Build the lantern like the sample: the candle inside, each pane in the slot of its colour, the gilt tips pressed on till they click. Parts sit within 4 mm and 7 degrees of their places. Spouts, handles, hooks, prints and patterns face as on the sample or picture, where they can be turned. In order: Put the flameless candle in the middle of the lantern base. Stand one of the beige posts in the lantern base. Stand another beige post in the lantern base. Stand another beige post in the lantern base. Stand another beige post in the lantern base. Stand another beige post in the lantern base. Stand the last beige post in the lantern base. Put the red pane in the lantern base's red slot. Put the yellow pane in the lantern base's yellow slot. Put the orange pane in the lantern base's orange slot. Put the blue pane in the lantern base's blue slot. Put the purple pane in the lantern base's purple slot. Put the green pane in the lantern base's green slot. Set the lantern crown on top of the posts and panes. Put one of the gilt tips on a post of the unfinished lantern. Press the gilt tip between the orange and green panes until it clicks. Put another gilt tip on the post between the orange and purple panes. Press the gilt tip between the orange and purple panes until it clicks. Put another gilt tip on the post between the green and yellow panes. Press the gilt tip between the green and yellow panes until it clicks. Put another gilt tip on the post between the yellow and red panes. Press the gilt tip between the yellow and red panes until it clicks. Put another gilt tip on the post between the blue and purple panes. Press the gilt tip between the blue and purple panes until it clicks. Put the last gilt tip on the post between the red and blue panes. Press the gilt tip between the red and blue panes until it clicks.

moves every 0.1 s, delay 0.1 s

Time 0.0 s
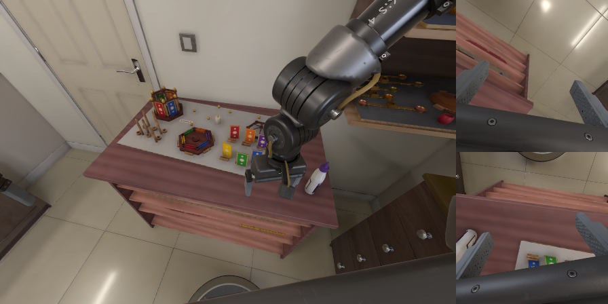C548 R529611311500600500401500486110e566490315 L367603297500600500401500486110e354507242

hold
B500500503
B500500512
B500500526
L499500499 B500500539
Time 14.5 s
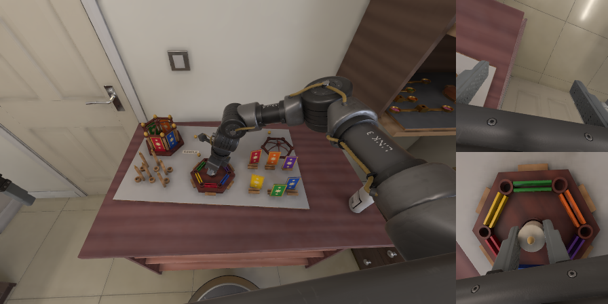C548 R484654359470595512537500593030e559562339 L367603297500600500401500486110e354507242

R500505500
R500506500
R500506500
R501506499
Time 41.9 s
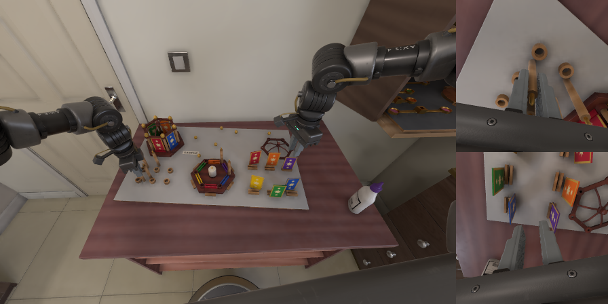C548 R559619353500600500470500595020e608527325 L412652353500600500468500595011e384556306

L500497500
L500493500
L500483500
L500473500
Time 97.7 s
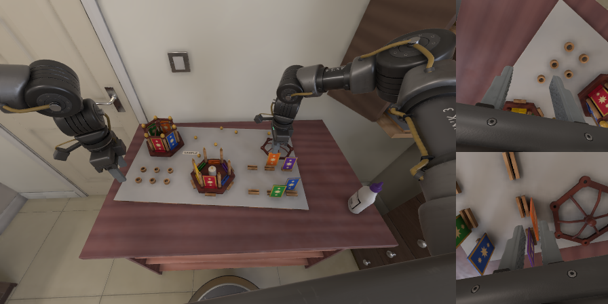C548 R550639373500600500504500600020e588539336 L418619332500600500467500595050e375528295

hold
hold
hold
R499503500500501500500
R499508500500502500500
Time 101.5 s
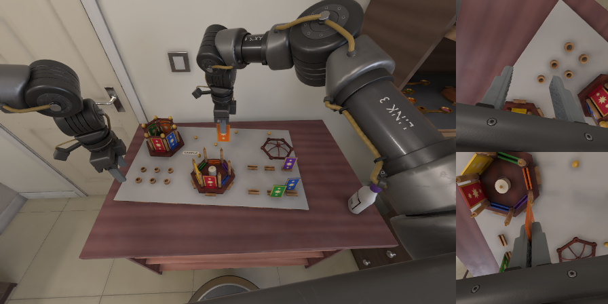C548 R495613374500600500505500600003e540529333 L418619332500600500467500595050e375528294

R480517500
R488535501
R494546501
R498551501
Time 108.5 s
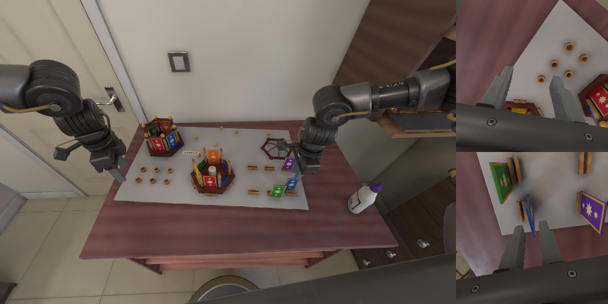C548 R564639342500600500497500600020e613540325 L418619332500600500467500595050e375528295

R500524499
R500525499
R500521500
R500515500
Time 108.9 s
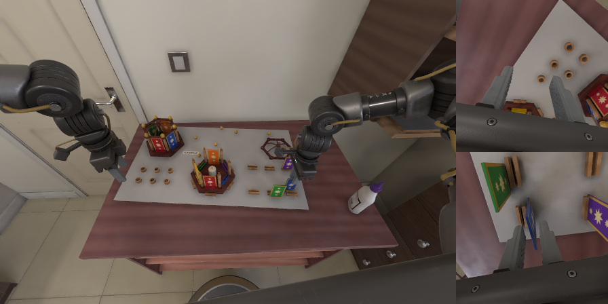C548 R563647342500600500497500600020e612545326 L418619332500600500467500595050e375528294

R500510500
hold
hold
hold
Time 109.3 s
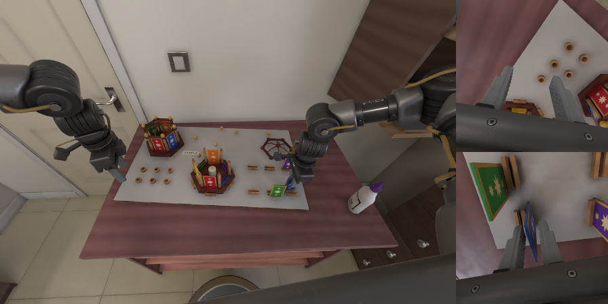C548 R563652342500600500497500600020e612548327 L418619332500600500467500595050e375528294

R500500500500500500480
hold
hold
hold
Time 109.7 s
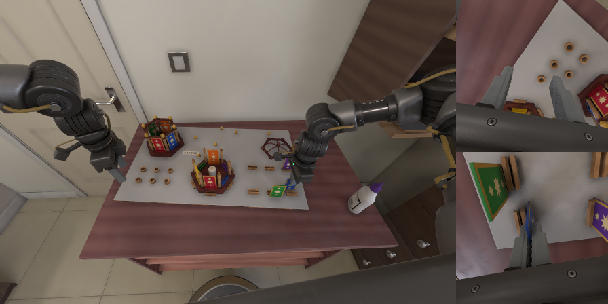C548 R563652342500600500497500600003e612548327 L418619332500600500467500595050e375528294

R500498499
R500493499
R500485500
R499477500
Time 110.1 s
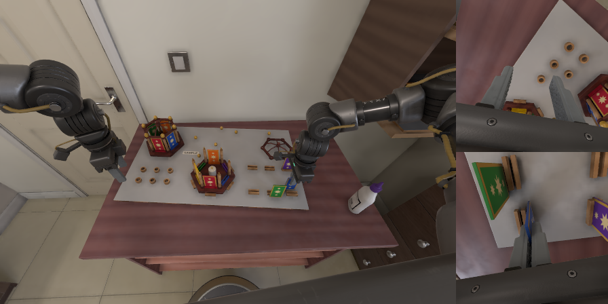C548 R563650342500600500497500600003e612548327 L418619332500600499467501595050e375528294

R495475501500498500500
R488477501500495500500e490481503
R478479502499491500500
R469479504500487500500
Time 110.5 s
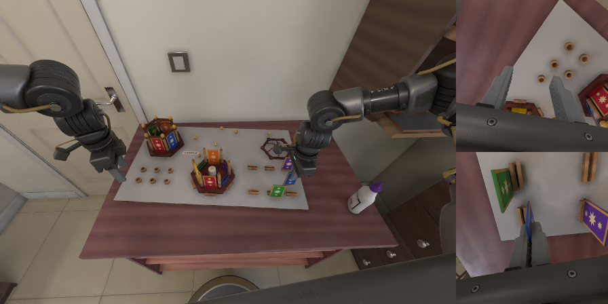C548 R560641342500600500492500600003e611542327 L417619332500600500467500595050e375528295

R460478505500484500500
R455477506500481500500
R451477506500480500500
R450478506500479500500
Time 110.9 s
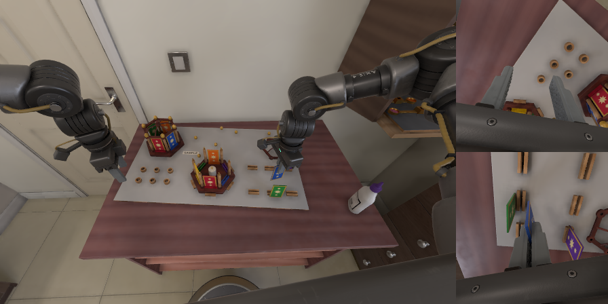C548 R545633344500600500471500596003e600535331 L418619332500600499467501595050e375528294

R449478506500479500500
R450479506500479500500
R449479507500479500500e451481503
R450480506500479500500
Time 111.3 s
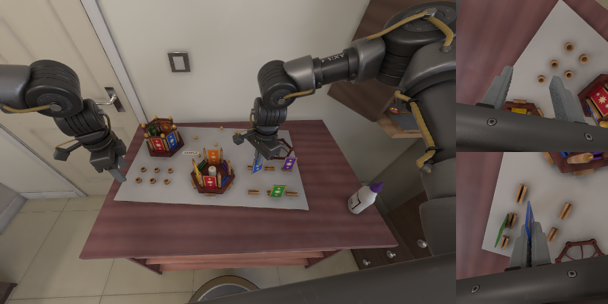C548 R526625347500600500445500583003e582529335 L418619332500600500467500595050e375528294

R452482506500480500500
R455485505500481501500
R460493505500483501500
R466501504500485500500
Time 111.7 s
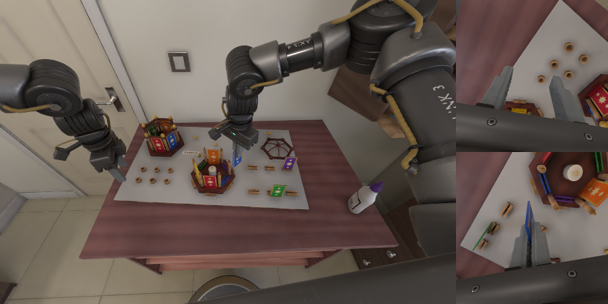C548 R508618349500600500425500566003e564524335 L418619332500600500467500595050e375528295

R474512504500489500500
R483523502500493500500
R491534501
R497542501
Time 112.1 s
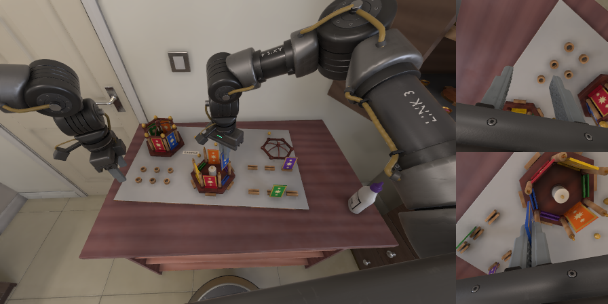C548 R498623350500600499417501555003e553526335 L418619332500600500467500595050e375528295

R500543501501499500500
R501538500
R501529499
R500519499
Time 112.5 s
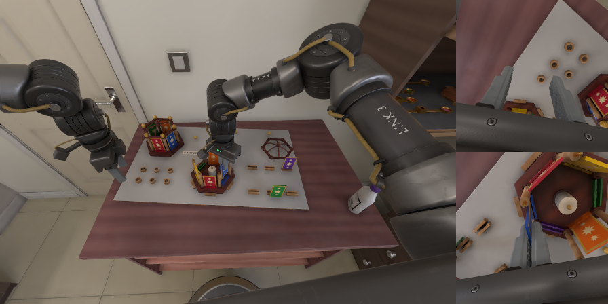C549 R498639350501600500416501554003e549537337 L418619332500600500467501595050e375528294

R500510500
hold
hold
hold
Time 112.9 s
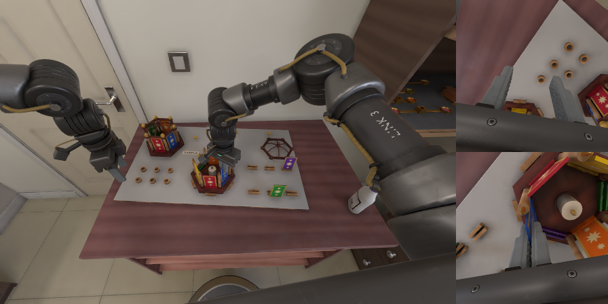C548 R498643350500600500416500554003e548541338 L418619332500600500467500595050e375528294

hold
R500501499
R500503499
R501505499
R501506500
R500506500
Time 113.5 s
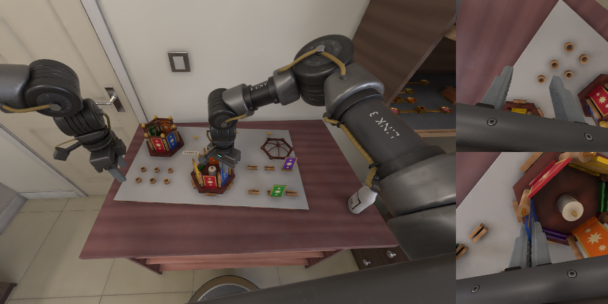C548 R498644350501600500416500554003e548542338 L418619332500600500467500595050e375528294

R500506500
R500505500
R500505500
R500505500
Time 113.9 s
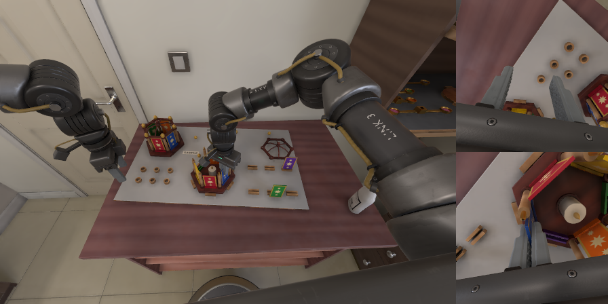C548 R498646350500600500416500554003e548544338 L418619332500600500467501595050e375528294

R500506500
R500506500
R500505500
R500500500
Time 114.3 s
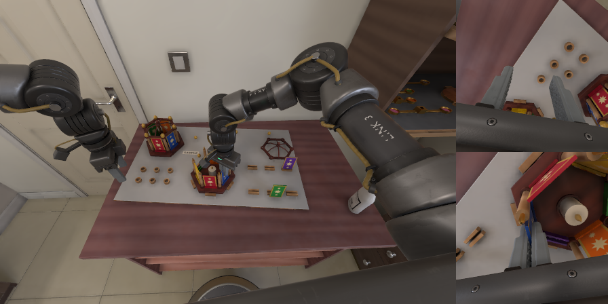C548 R498648351500600500416500554003e548545338 L418619332500600500467500595050e375528295

hold
hold
hold
hold
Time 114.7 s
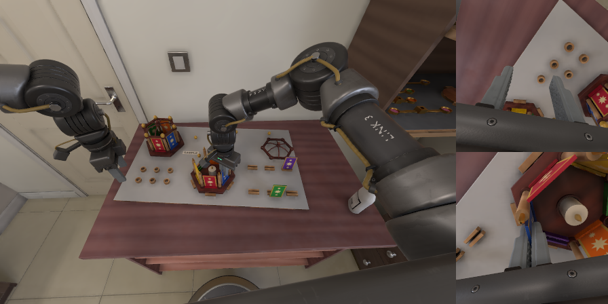C549 R498648350501600500416500554003e548545338 L418619332500600499467501595050e375528294

hold
R500500500500500500513
hold
R500500499
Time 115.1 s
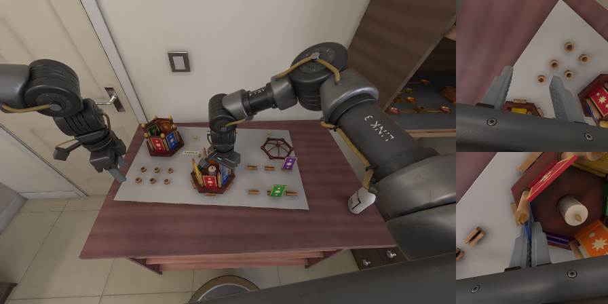C548 R498648350500600500416500554003e548545338 L418619332500600500467500595050e375528294

hold
hold
R500496500
R500491500
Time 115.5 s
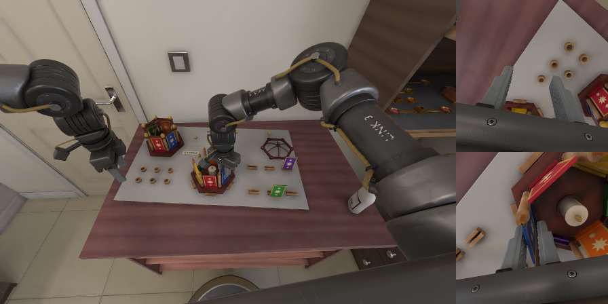C548 R498648350501600500416500554016e548545338 L418619332500600500467500595050e375528294

R501480500
R501469500500501501504
R506462502500503501500
R512462503499505500500
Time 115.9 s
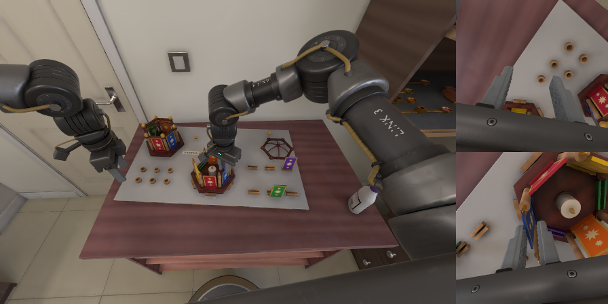C548 R498639350500600500417500555016e549540338 L418619332500600499467501595050e375528294

R522469505499509500500
R532478508500514500500
R542490510500518500500
R547499512500520500500
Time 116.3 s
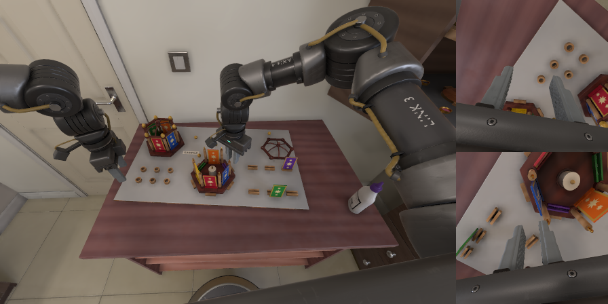C548 R507628353500600500425500566020e559532337 L418619332500600500467501595050e375528295

R551506512500521500500
R551509512500521500500
R550510512500521499500
R549510512499522499500
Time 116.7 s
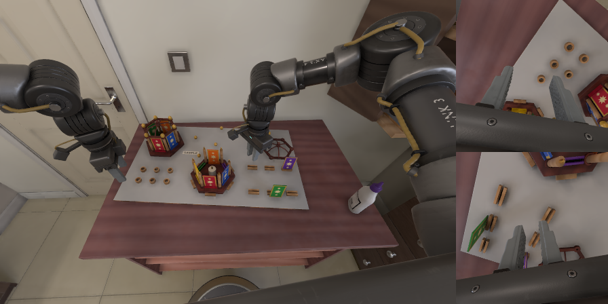C548 R526630357499600500446499584020e576533337 L418619332500600500467501595050e375528294

R549511512500522500500
R550511512500522500500
R550510512500521500500e534506491
R547509511500520500500
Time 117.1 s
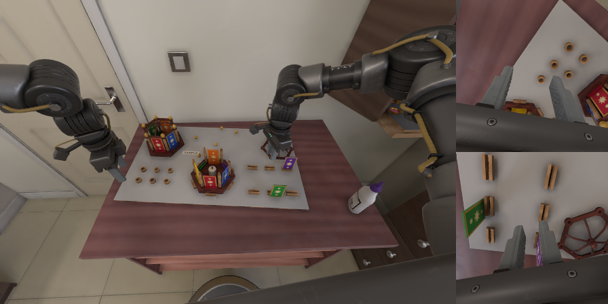C548 R546634362500600500473500596020e591537335 L418619332500600500467501595050e375528294

R541508510500518500500
R536507509500515500500
R530506508500512499500
R524505506500510499500
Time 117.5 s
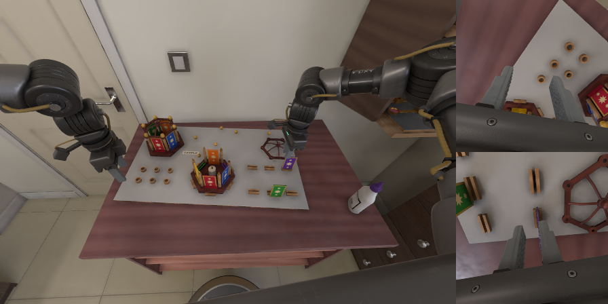C548 R561637366499600500496500600020e602539331 L418619332500600500467500595050e375528294

R516503504500508500500
R511502502500505500500
R505501501
R502500500
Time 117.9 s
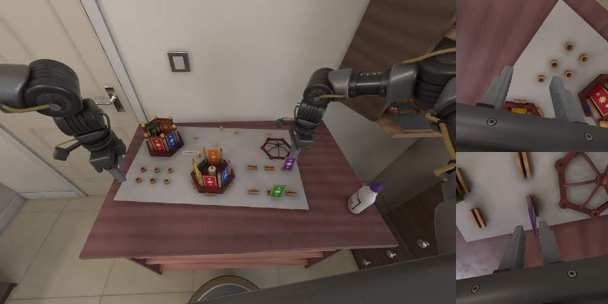C548 R567639367500600499505501600020e606541329 L418619332500600500467500595050e375528294

hold
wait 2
R500504500501501500500
R499509500
R499518500
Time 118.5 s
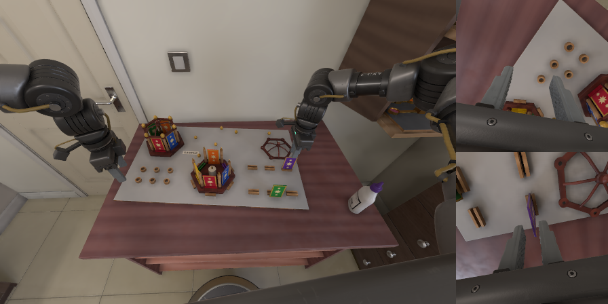C548 R568639367500600500505500600020e606541329 L418619332500600500467500595050e375528294

R499524501
R500526500
R500522500
R500515500
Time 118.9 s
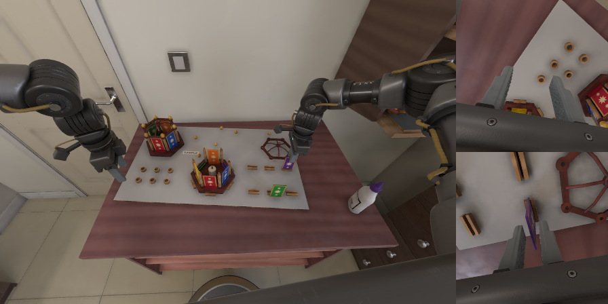C548 R567647367500600500506500600020e605546330 L418619332500600500467500595050e375528294

R500509500
hold
R500501500
hold
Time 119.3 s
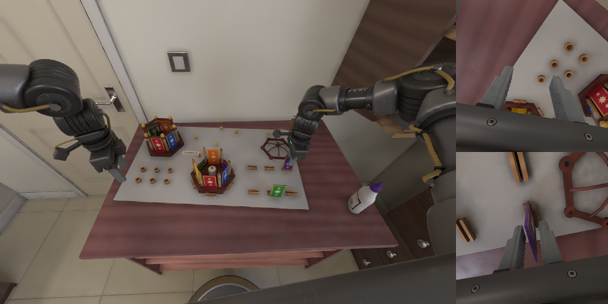C548 R567652367500600500506500600020e604549331 L418619332500600500467500595050e375528294

R500500500500500500480
hold
hold
hold
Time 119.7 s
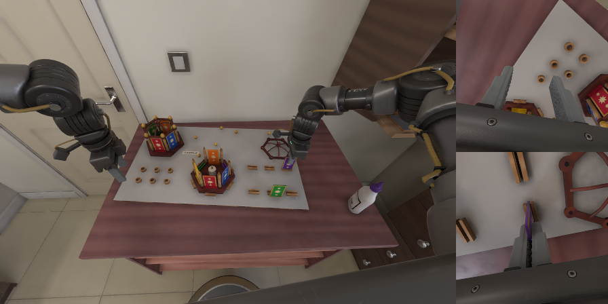C548 R567652367500600500506500600003e604549331 L418619332500600500467500595050e375528294

R500497500
R500492500
R499483500500501500500
R498473500
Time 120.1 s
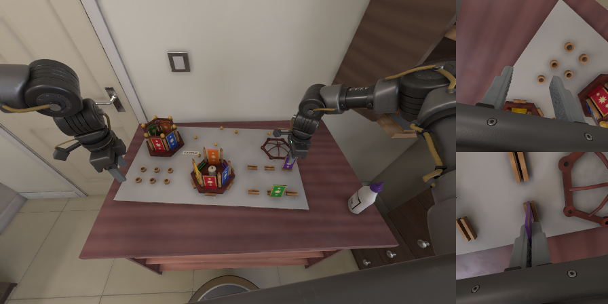C548 R567650367500600500506500600003e604549331 L418619332500600499467501595050e375528294

R493465499500503500500
R485462499500507500500
R473463499500512500500
R462465499500516500500e476479507
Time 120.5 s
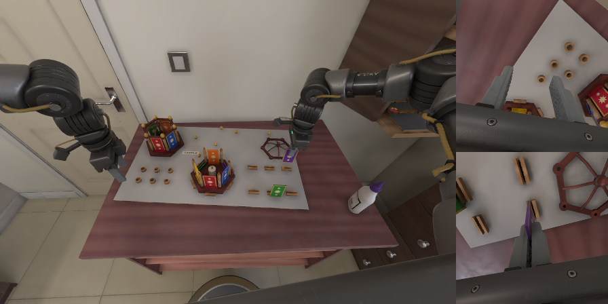C548 R563637368500600501512499599003e605542330 L417619332500600500467500595050e375528295

R454469498499519500500
R451473499499521500500
R450478498500522500500
R450481499500522500500e459483507
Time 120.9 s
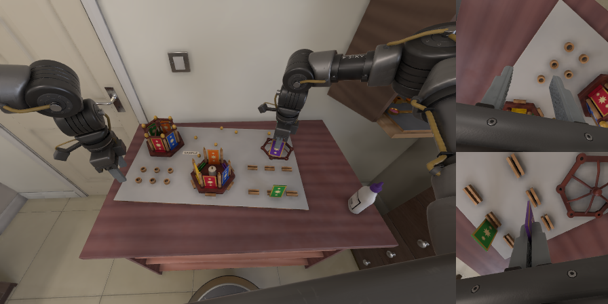C548 R546626367500600500537500593003e594535333 L418619332500600500467500595050e375528295

R450484498500521500500e457484506
R451485499500521500500e457488505
R449487498500522500500e456489503
R451489499500522500500e455491501
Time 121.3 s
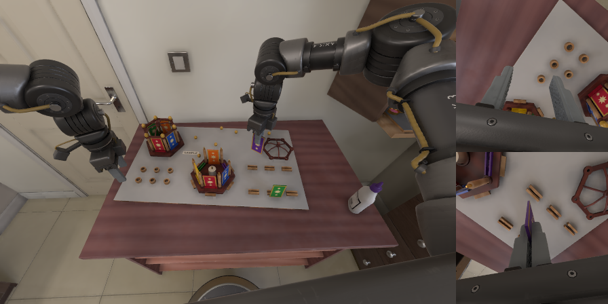C548 R527619367500600500562500578003e578530336 L418619332500600500467500595050e375528295

R452492499500521500500e456496500
R453496499500520501500
R458502498500518501500
R465508499501515500500e465504498
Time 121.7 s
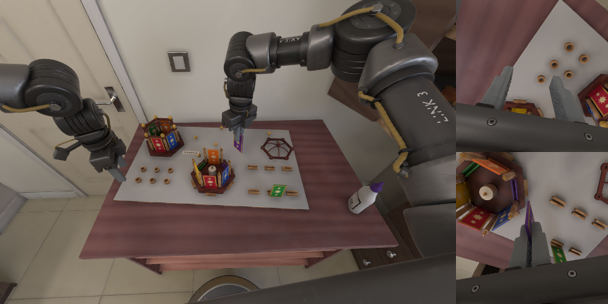C548 R509616366500600500581500558003e561528336 L418619332500600500467500595050e375528294

R474515499501511500500e471505498
R483523500500508500500
R491533500
R497542500
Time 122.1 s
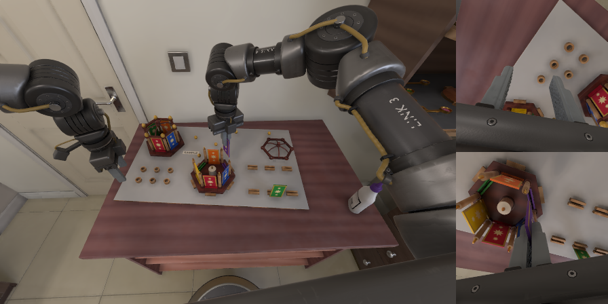C548 R499623366500600500589500546003e550531336 L418619332500600500467500595050e375528295

R501544500
R501539500
R500529500501500500500
R499519499
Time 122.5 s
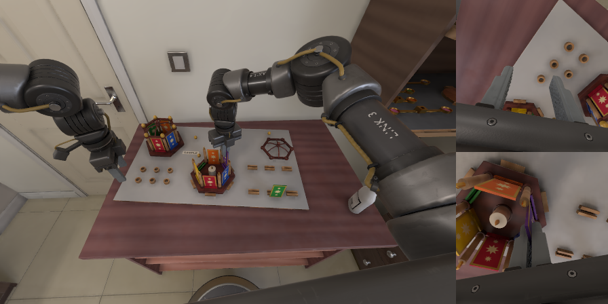C549 R499639366500600499589500545003e547542337 L418619332500600499467501595050e375528294

R500510499
hold
hold
hold
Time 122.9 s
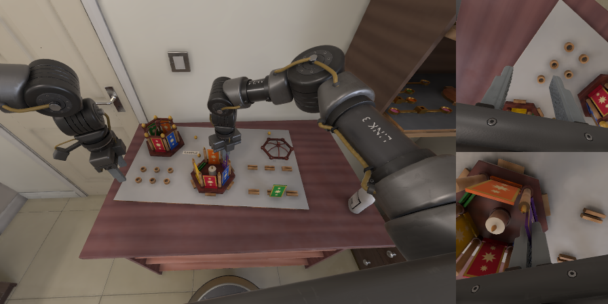C548 R499643366500600500589500545003e547546338 L418619332500600500467500595050e375528294

hold
R499500500
R500502501
R500503501
R500504501
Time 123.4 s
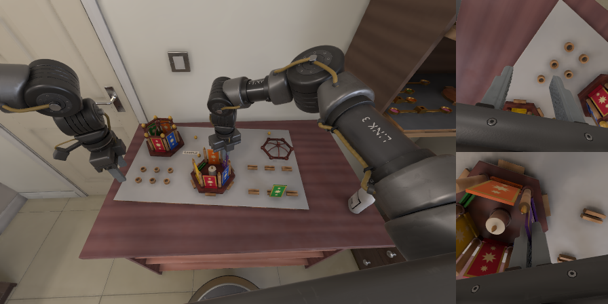C548 R499643366500600500589500545003e546546338 L418619332500600500467500595050e375528294

R500505500
R500506500
R500506500
R500506500
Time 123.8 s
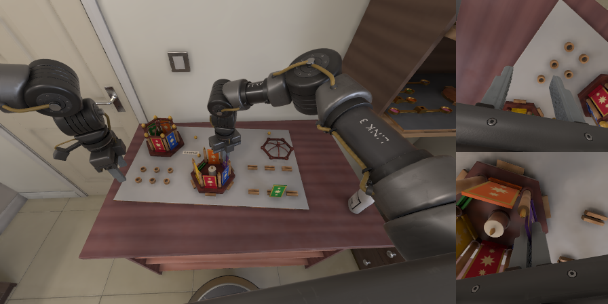C548 R499645366500600500589500545003e546548338 L418619332500600500467501595050e375528294

R500506499
R501506499
R501505500
R501505500
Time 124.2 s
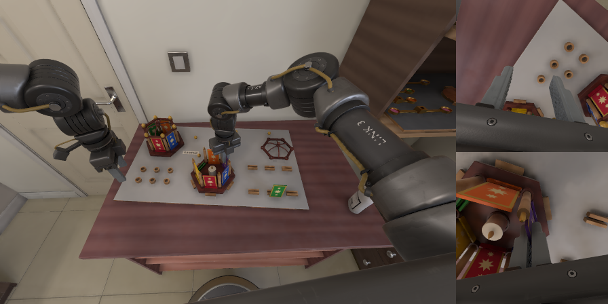C548 R498647366500600500589500545003e546549338 L418619332500600500467501595050e375528294

R500505500
hold
R500500500
hold
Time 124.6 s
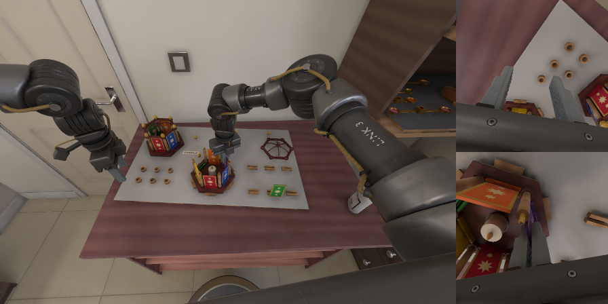C548 R498648367500600500589500545003e545550338 L418619332500600500467500595050e375528295

hold
hold
hold
hold
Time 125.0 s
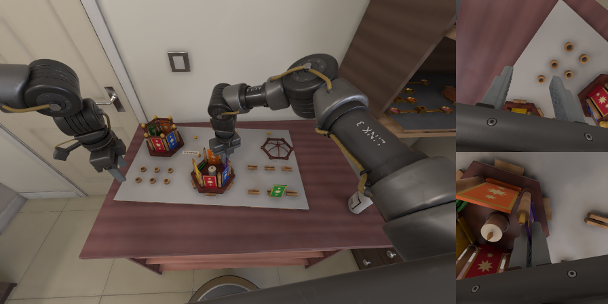C548 R498648366500600500589500545003e546550338 L418619332500600499467501595050e375528294

R500500500500500500513
hold
hold
hold
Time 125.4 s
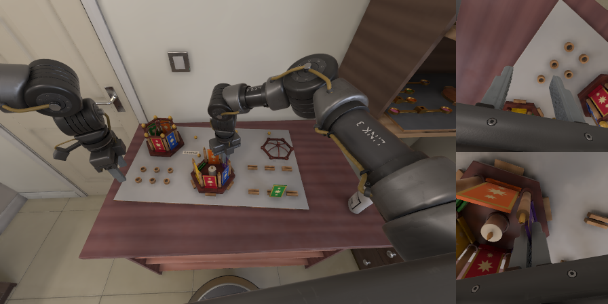C548 R498648366500600500589500545009e546550338 L418619332500600500467500595050e375528294

hold
hold
R501499500
R501495500
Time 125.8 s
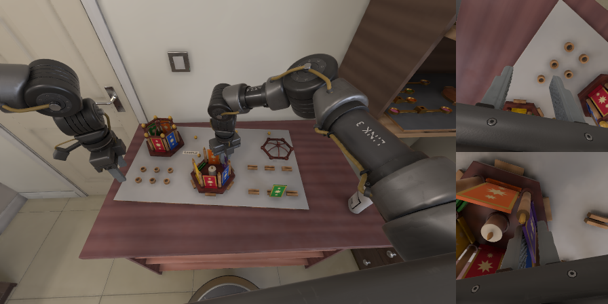C548 R498648366500600500589500545016e546550338 L418619332500600500467500595050e375528294

R500487500
R500476500
R502467498500499500504
R508462495500496500500
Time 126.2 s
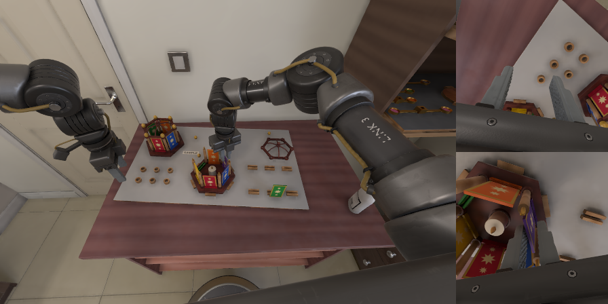C548 R499642366500600500589500545016e546547338 L418619332500600499467501595050e375528294

R515464490501491501500
R527473484502485502500
R537483479503479502500
R546494474503474502500
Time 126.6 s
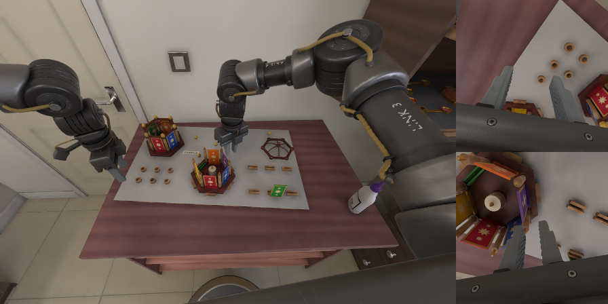C548 R506629362498600503582500558020e556536338 L418619332500600499467501595050e375528294

R549502470503471503500
R551510468502470504500
R550513469502471504500e560503490
R549515470501472504500e558505487
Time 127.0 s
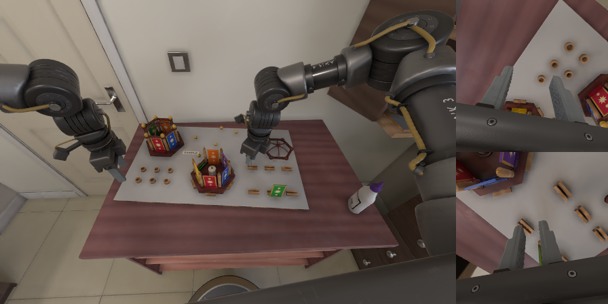C548 R524631351492600505554500584020e579533336 L418619332500600499467501595050e375528294

R546515471501473504500
R541514474501476504500
R535511477501479503500
R528509482500483502500
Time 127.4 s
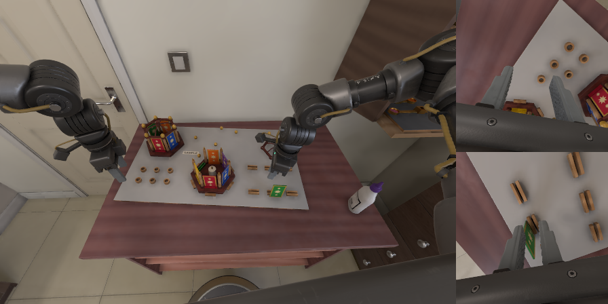C548 R541636340486599504523500597020e601536331 L418619332500600499467501595050e375528294

R521507486500487502500
R514505490500491502500e522512489
R509503494500495501500e514512493
Re507508497
